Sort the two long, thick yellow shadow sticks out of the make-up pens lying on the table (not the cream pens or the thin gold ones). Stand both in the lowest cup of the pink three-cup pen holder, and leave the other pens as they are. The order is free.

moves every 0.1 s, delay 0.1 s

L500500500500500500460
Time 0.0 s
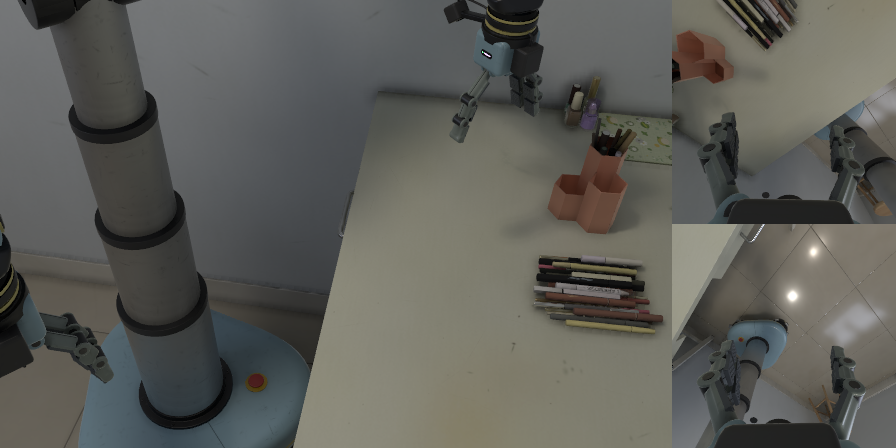C544 R428647341501600500418501443104e384615402 L552648449500600499418499442104e519595522

L503499496500498500460
L508499489499494500460
L515499480499489500460
L520499472499485500460
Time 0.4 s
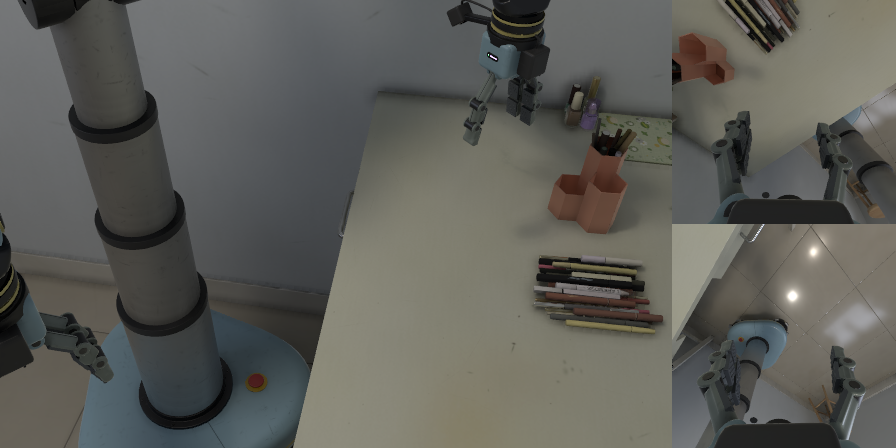C544 R428647341501600500418501443104e384615402 L554647446500600499421499438073e519596519

L526498464499481500460
L530497458499478500463
L533496453500475500500
L535496450501474500500
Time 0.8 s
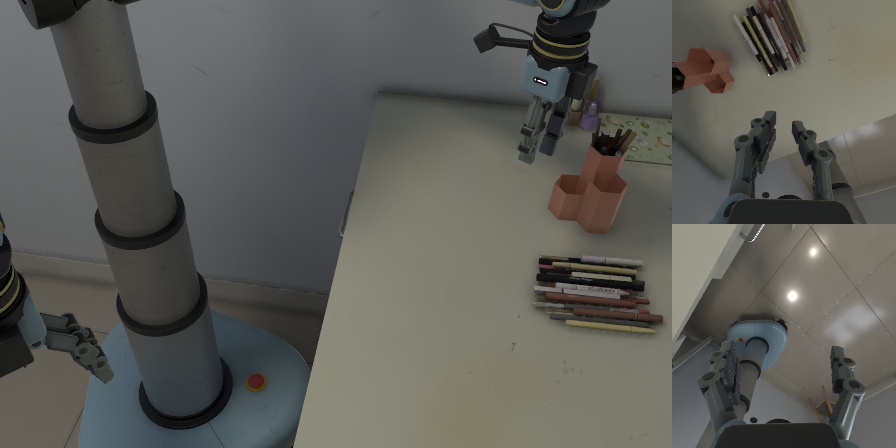C544 R428647341501600500418501443104e384615402 L565647432499600497441497419015e520602501

L533495451501475500500
L530495455501477499500
L526495463501480498500
L521495469501484498500
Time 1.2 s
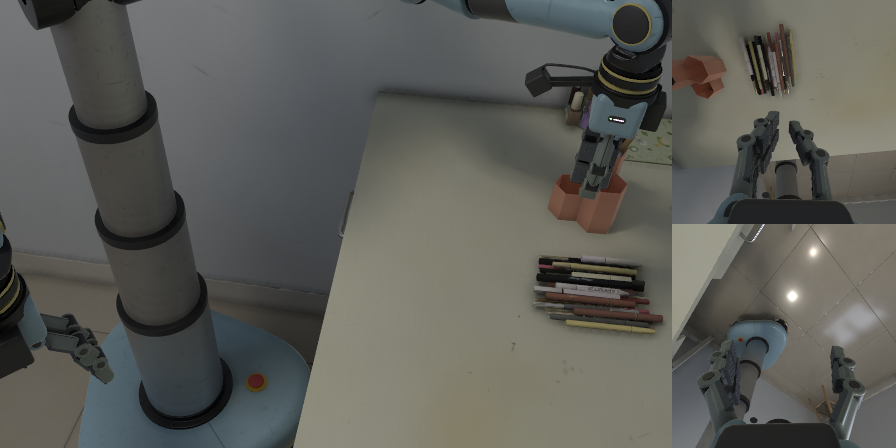C544 R428648340501600500418501443104e384615402 L578646413498600499471499404014e524598473

L516496477501488498500
L511497483500491498500
L506498491500494499500
hold
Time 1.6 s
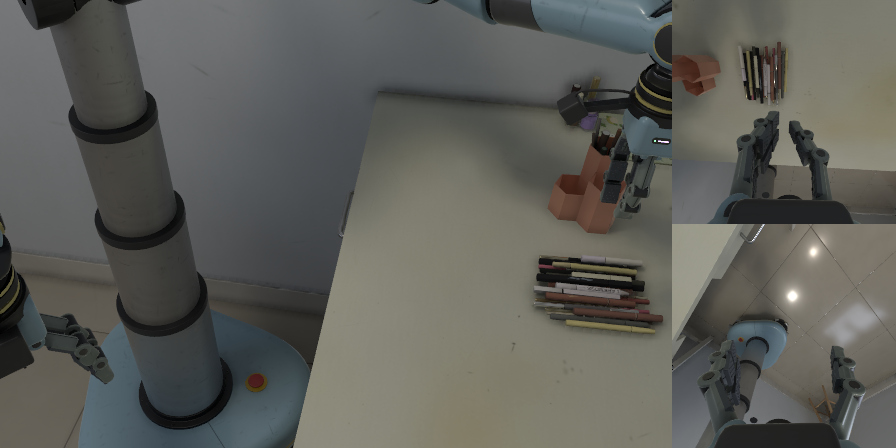C544 R428648340501600500418501443104e384615402 L584644404499600500487500401014e527591459

hold
hold
hold
hold
R499503500e500504500 L501504500e500504500
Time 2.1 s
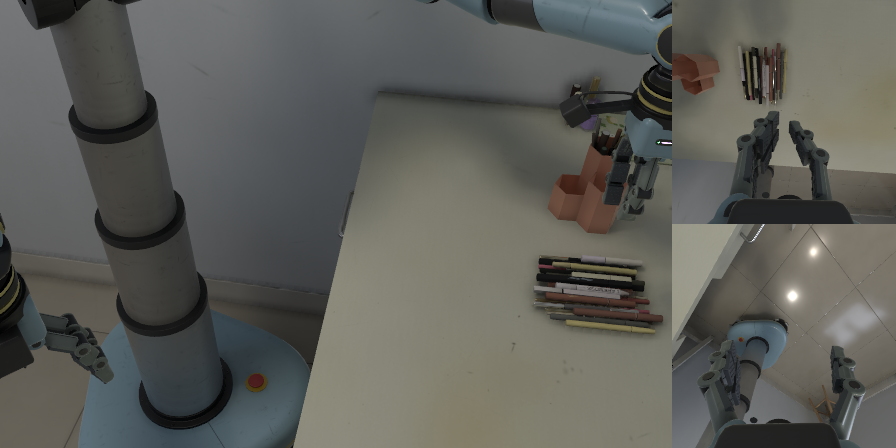C544 R428648341501600500418501443104e384615402 L584644403500600500488500401014e527591458

R499510500e500510500 L501510500e500510500
R500517501e500518500 L500517501e500518500
R500523501e500522501 L500522500e499523500
R500528501e499524501 L499528501e499525500
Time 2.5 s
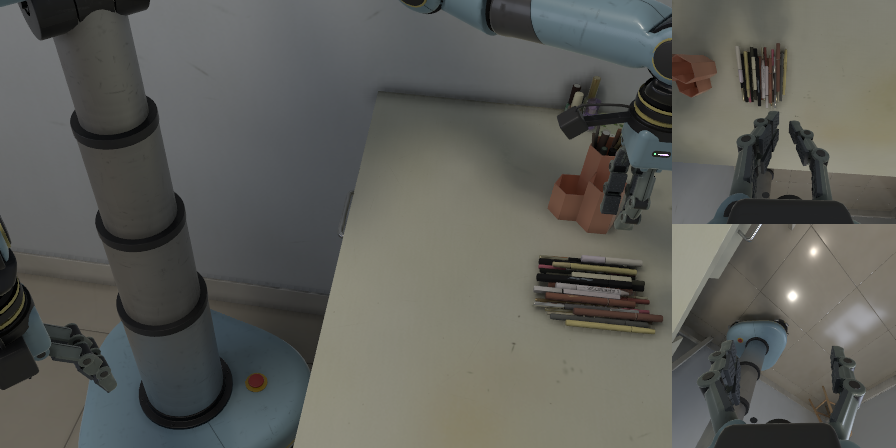C544 R428653341501600500418501443104e384619402 L584649403500600500488500401014e527594458

R500527500e499523501 L499528500e499524500
R500524500e500522500 L499524500e499523500
R500521500e500522500 L500521500e500522500
R499521500e500522500 L500521500e500523500
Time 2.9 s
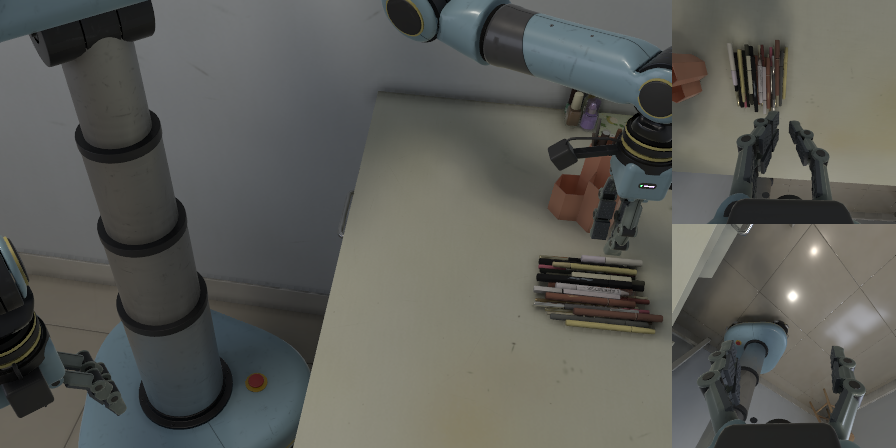C544 R428663341501600500418501443104e384628403 L584660403500600500488500401014e527604458

R499522500e500523500 L500522501e500523500
R500522500e500523500 L500521500e500523500
R500522501e500523500 L500522500e500523500
R500521501e501523500 L500521500e500523500
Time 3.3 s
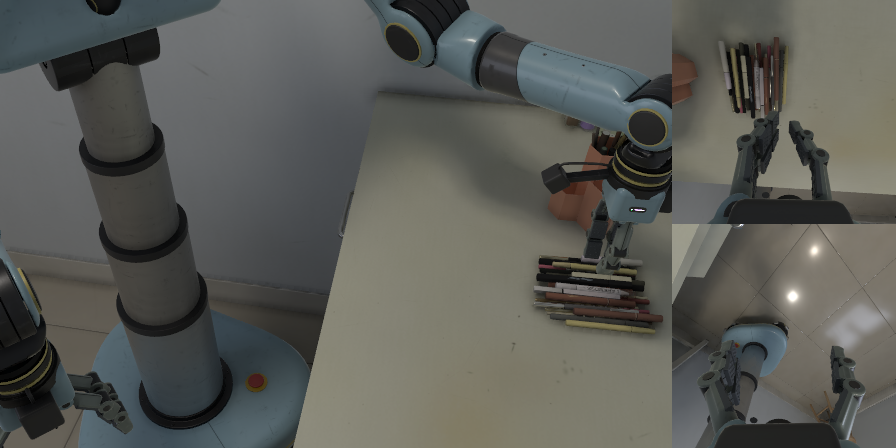C544 R428672341501600500418501443104e384638403 L584669403500600500488500401014e527613458

R500522501e500523500 L500522501e500524500
R500522500e500523499 L500522501e500524500
R500521500e500523499 L500521500e500524500
R500516500e501523498 L500516500e501524501
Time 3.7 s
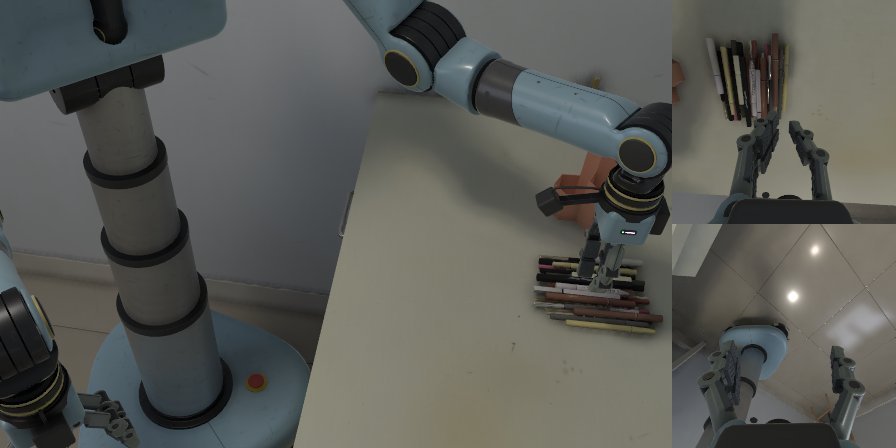C544 R428681341501600500418501443104e384647403 L584678403500600500488500401014e527623458

R500509500e501516498 L500509500e501517501
hold
hold
R499501500 L499500500
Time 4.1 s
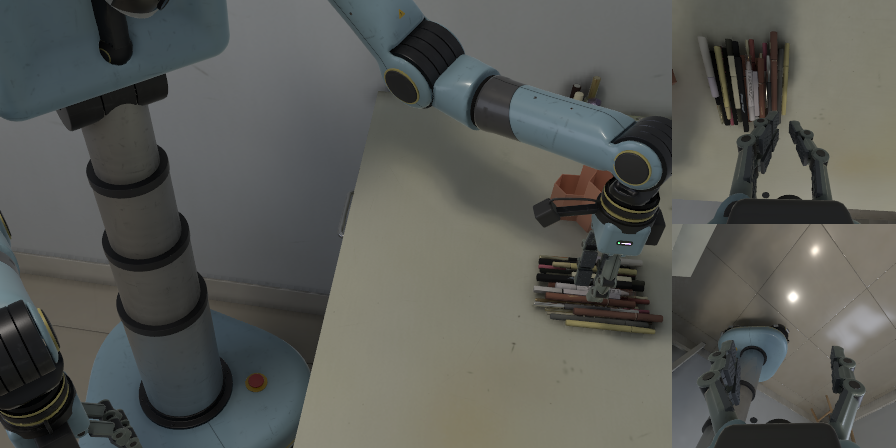C544 R428685341501600500418501443104e384654402 L584681403500600500488500401014e528630459

hold
hold
L499511498
L499522496500501499500
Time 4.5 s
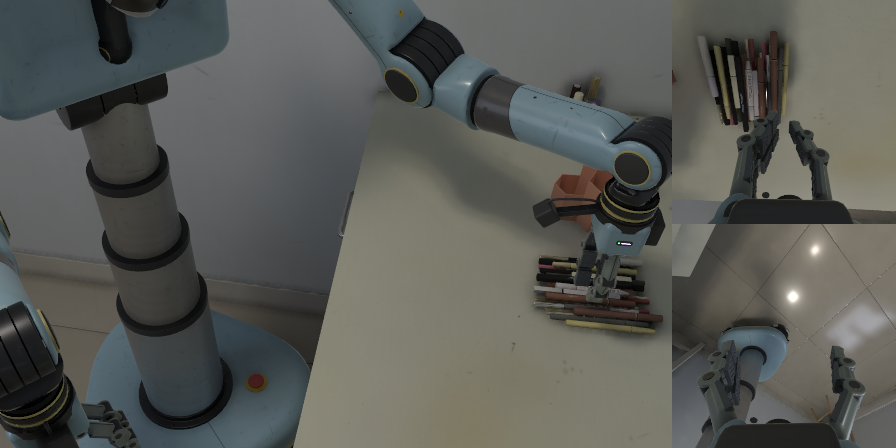C544 R428685340501600500418501443104e384653402 L584682403500600500488500401014e528629459

L499530494
L499529494
L499524496
L499516498
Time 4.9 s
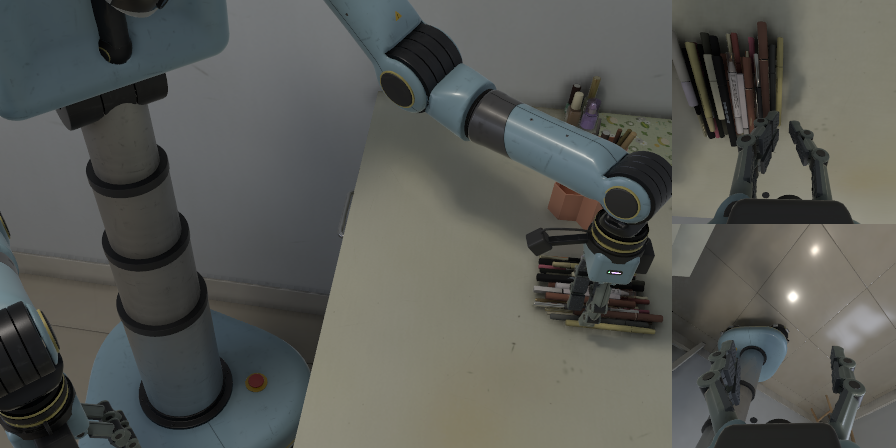C544 R428685340501600500418501443104e384653402 L584693401500600500487500401014e526629455

L500508500
hold
hold
hold
hold
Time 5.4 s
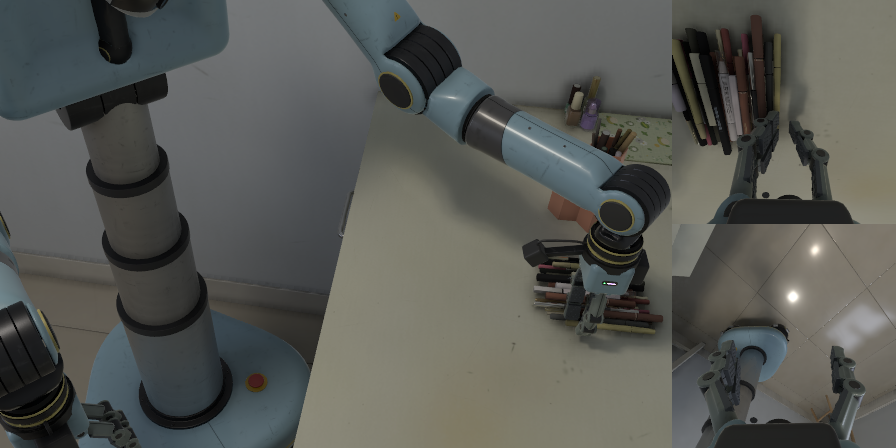C544 R428685341501600500418501443104e384653402 L584697401500600500487500401014e526629454

L501502500
L501504500
L500504500
L500502500
L500501500
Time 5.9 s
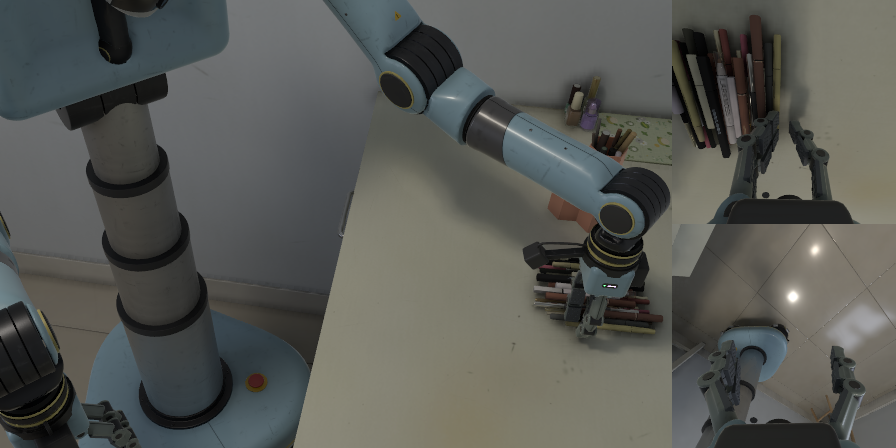C544 R428685340501600500418501443104e384653402 L584698401500600500487500401014e526628454

L500501500
L500502500
L500499500
hold
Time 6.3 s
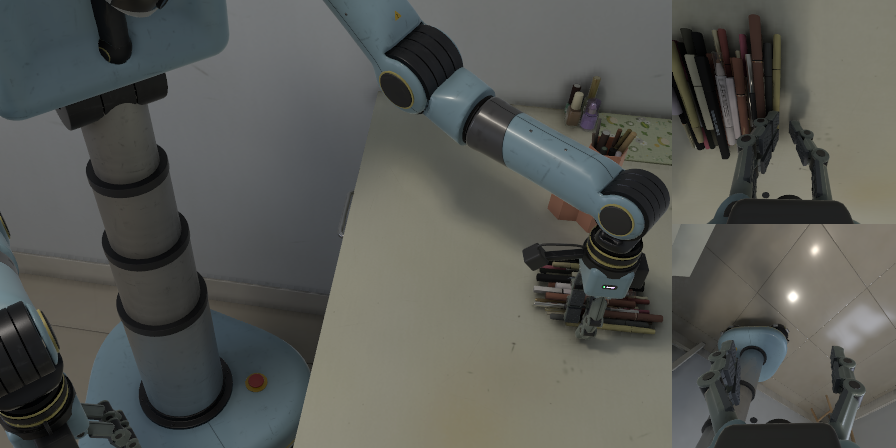C544 R428685341501600500418501443104e384653402 L584698401500600500487500401014e526628454

hold
hold
hold
hold
L498502486
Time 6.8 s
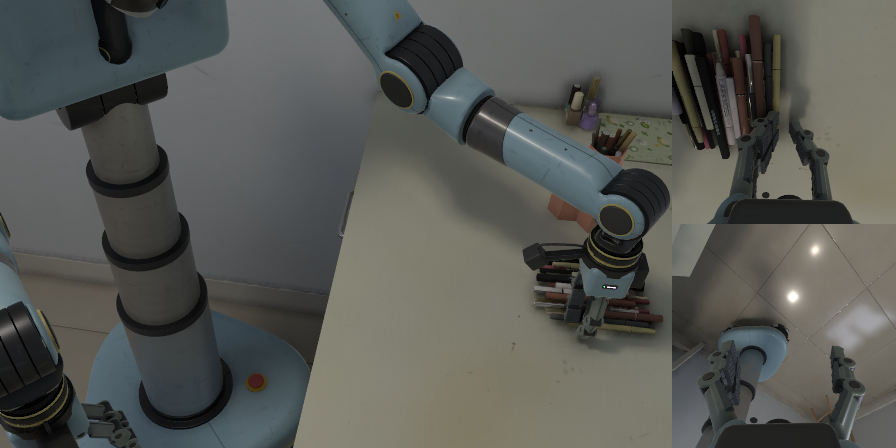C544 R428685340501600500418501443104e384653402 L584698401500600500487500401014e526628454

L496503474
L496499477
L499493493
L501491508
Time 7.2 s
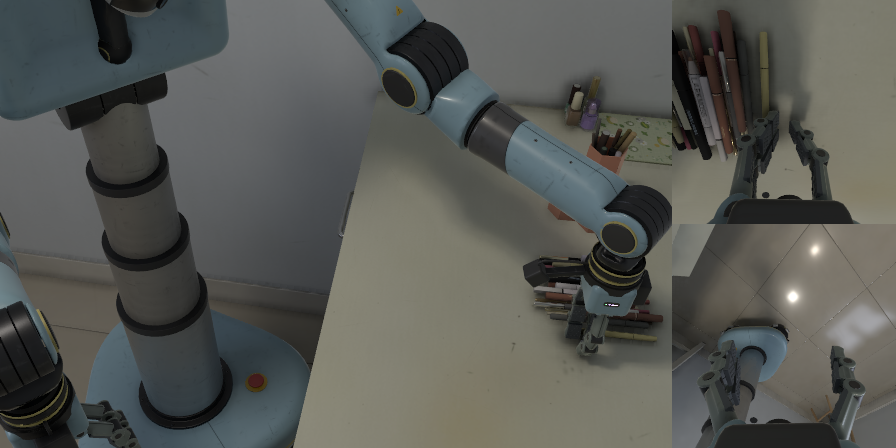C544 R428685340501600500418501443104e384653402 L583699393500600500487500401014e526623446

L501495513
L501498509
hold
L500499501
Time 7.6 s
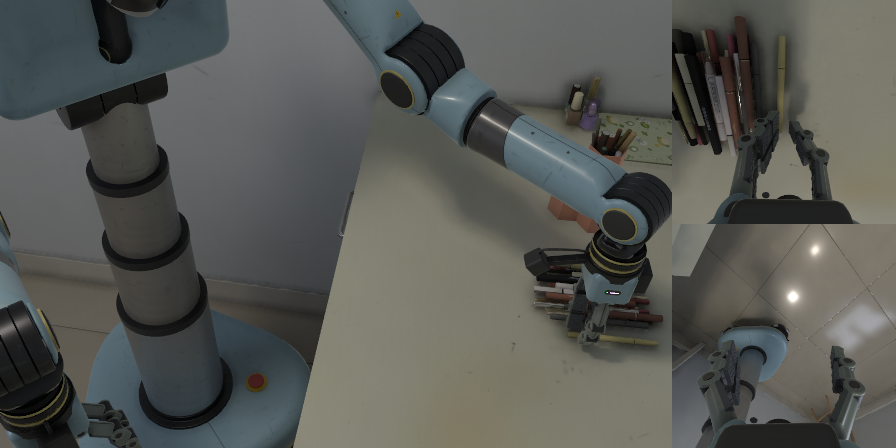C544 R428685341501600500418501443104e384653402 L584696397501600500487500401014e526627451

hold
hold
L500500500
L500501501500500501500
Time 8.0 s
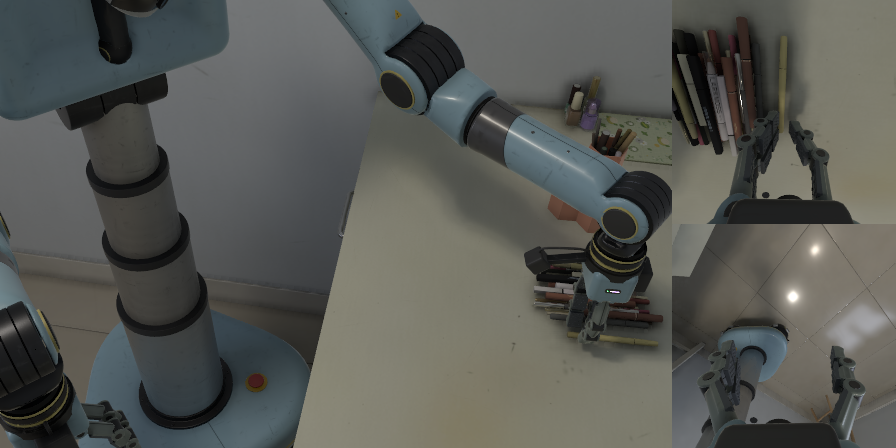C544 R428685340501600500418501443104e384653402 L584696397500600500487500401014e526627451

L500503503
L500505504
L499508503
L499508501
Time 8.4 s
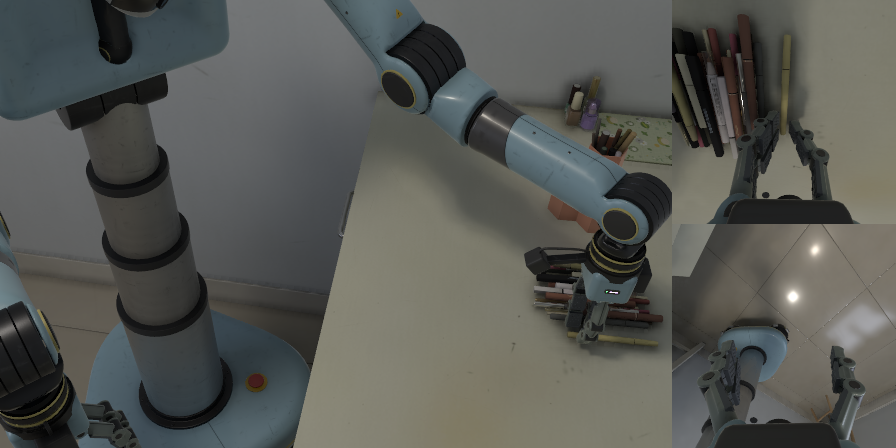C544 R428685341501600500418501443104e384653402 L584698398500600500487500401014e526626451

L499507500
L500503500
hold
L500500501500500500493
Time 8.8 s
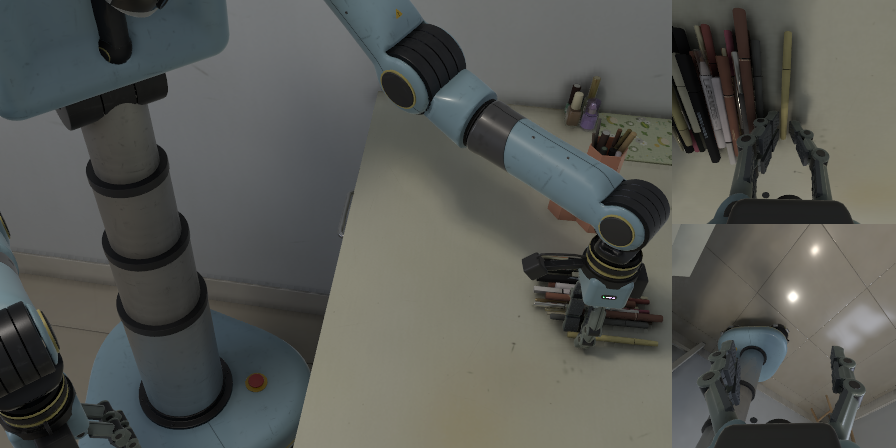C544 R428685340501600500418501443104e384653402 L584700398500600500487500401014e526626450

hold
hold
hold
L500499500
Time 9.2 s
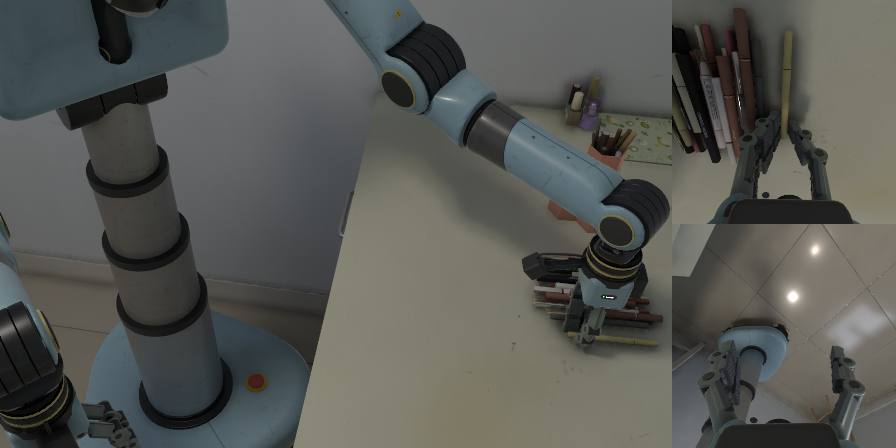C544 R428685340501600500418501443104e384653402 L584700398500600500487500401009e526626451

L500496500500500500497
L500490500
L500483500
L499479500
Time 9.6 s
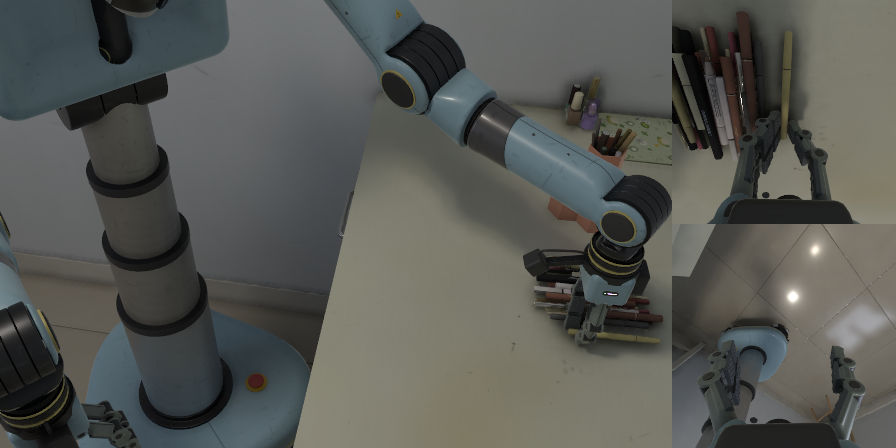C544 R428685340501600500418501443104e384653402 L584698398500600500487500401008e526627451

L499485500
hold
L500499500
hold
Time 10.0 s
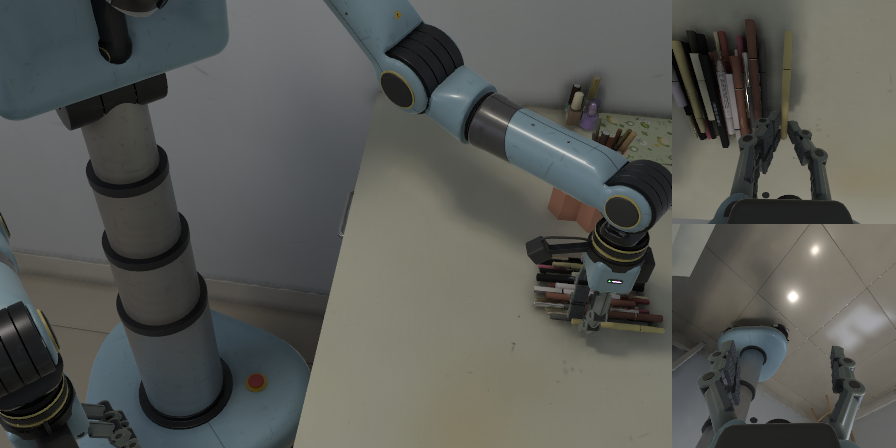C544 R428685340501600500418501443104e384653402 L583693398500600500487500401008e526628453

hold
hold
L500498504503504500500
L500496509506508499500
L499493514509513499500
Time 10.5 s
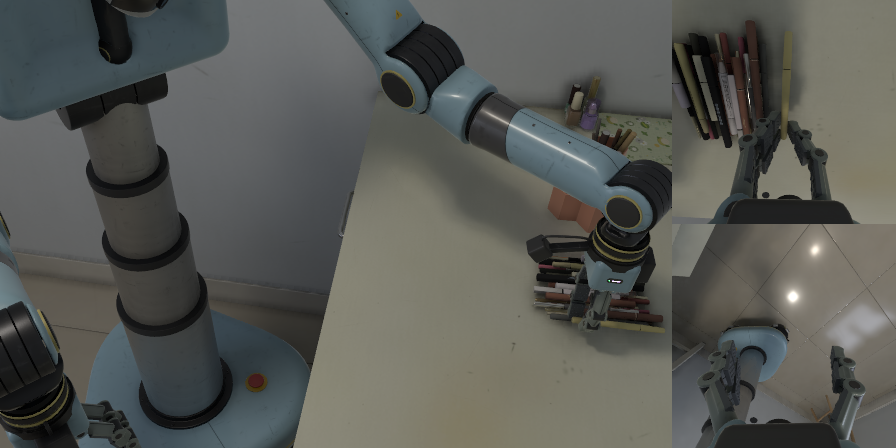C544 R428685340501600500418501443104e384653402 L584693399500600502484502401008e526627452

L499491519511517498500
L500488524514521498500
L501487529517523498500
L503485532520525498500
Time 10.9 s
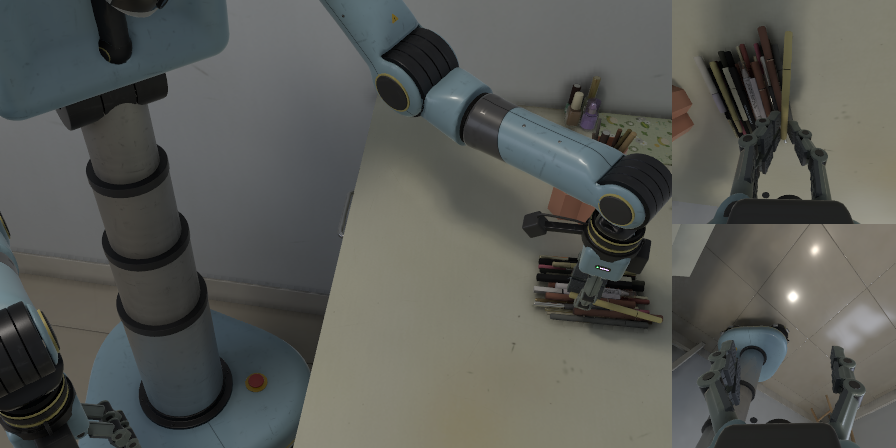C544 R428685341501600500418501443104e384653402 L584689407505598518460519410008e525629453

L505484534521526497500
L506483535522527496500
L507483534522527495500
L507483532522527495500
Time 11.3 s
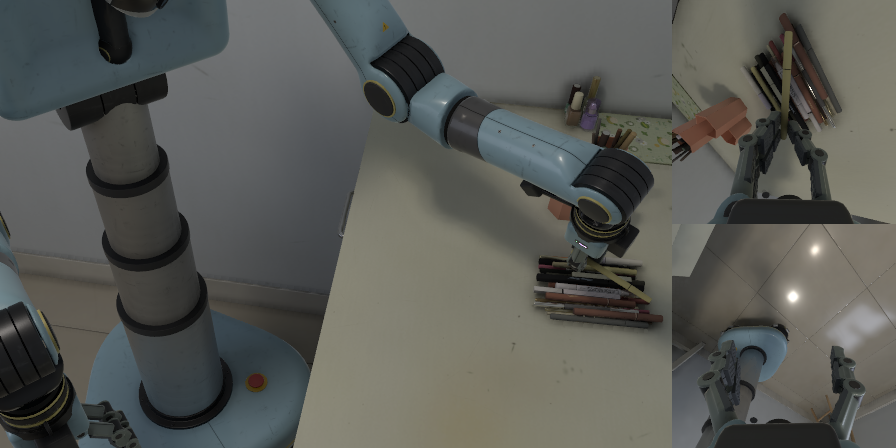C544 R428685340501600500418501443104e384653402 L586682421521589540433543439008e521634456

L506483530522527496500
L504482529523526497500
L502481527523526497500
L501481526524526499500
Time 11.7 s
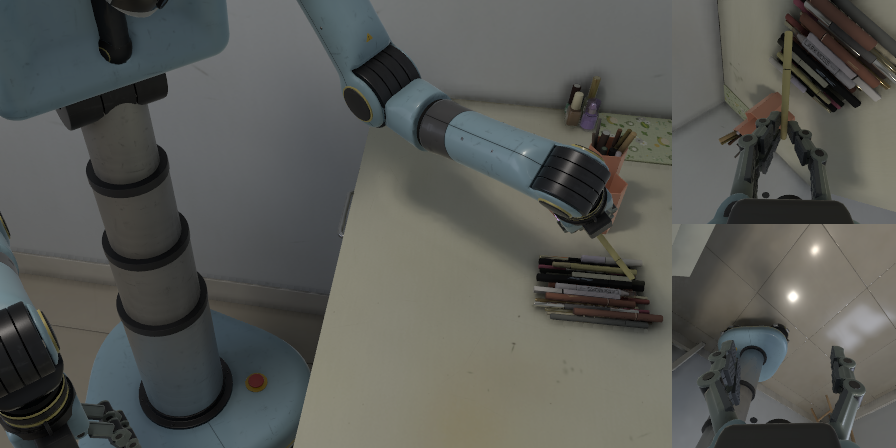C544 R428685341501600500418501443104e384653402 L588675433543573552421559482008e514641463

L500481525525525500500
L500480526526523501500
L501480527526522502500
L503480529527521502500
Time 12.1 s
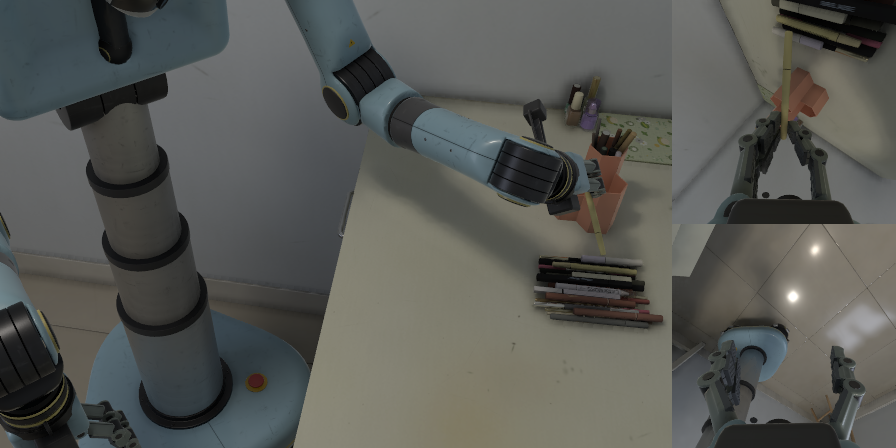C544 R428685340501600500418501443104e384653402 L588667443562555556423556529008e507647472

L504481530529520501500
L506480530530519501500
L508480529529519500500
L509480526528517500500
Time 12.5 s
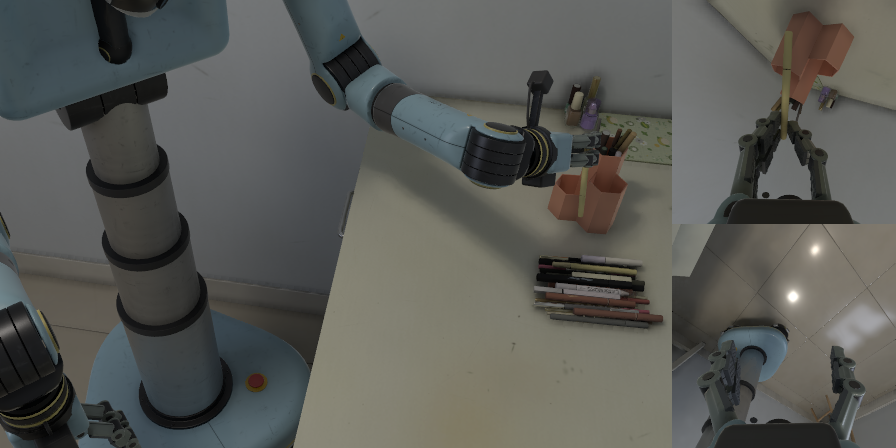C544 R428685340501600500418501443104e384653402 L590660454576535554435535568008e502650487

L509482523526515499500
L508484517522512499500
L506487512518510499500
L504490508513507499500
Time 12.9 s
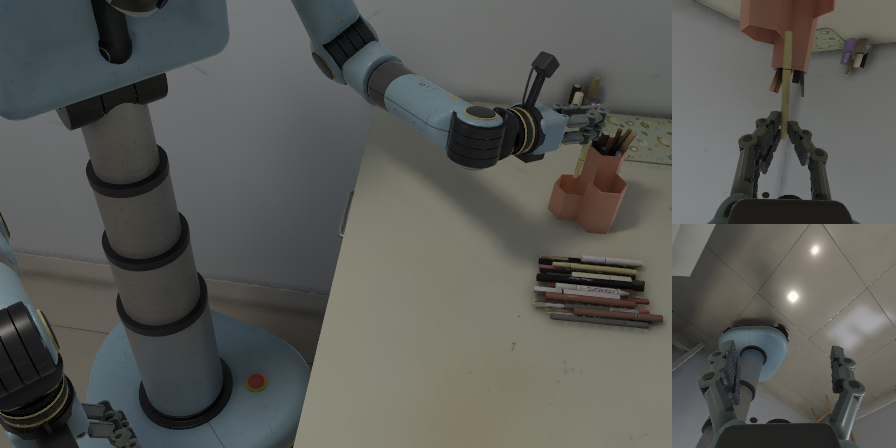C544 R428685341501600500418501443104e384653402 L593653463587517547451509587008e502648502

L502493505509505499500
L501497503505503499500
L500499501
hold
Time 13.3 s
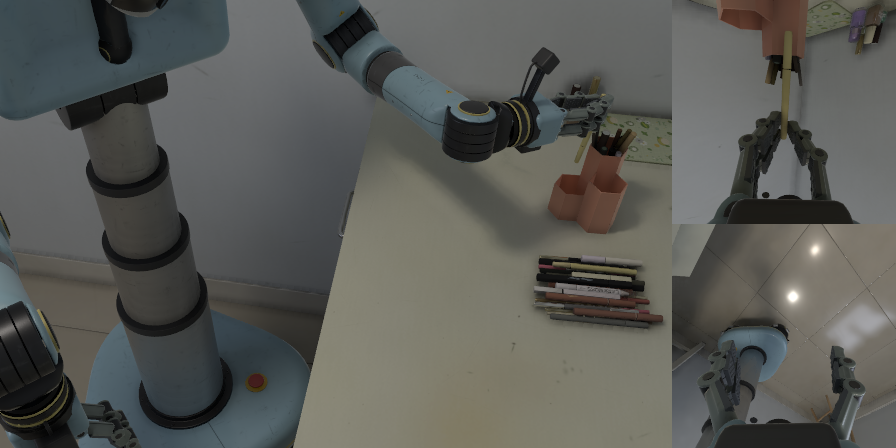C544 R428685341501600500418501443104e384653402 L594651465590511542457500590008e502647509

hold
L500506501
L500513501
L499522501
L499528501
